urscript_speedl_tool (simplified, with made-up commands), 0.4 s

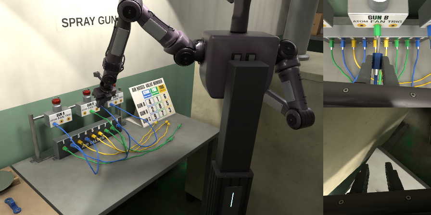R 484 631 1497, -9 89 44, -5 44 -90, 28. L -306 559 1306, -35 87 36, 72 0 69, 16. Base. Camera 846, 1 40 92, 100 -3 0

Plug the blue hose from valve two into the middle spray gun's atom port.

right: speedl(in_tool([-0.001, 0.000, 0.000, 0.00, 0.00, 0.00]), a=5)
right: rq_move(189)
left: speedl(in_tool([-0.002, -0.079, 0.127, 0.09, 0.00, -0.15]), a=5)
left: rq_move(254)
set_base([0.000, 0.000, 0.000])
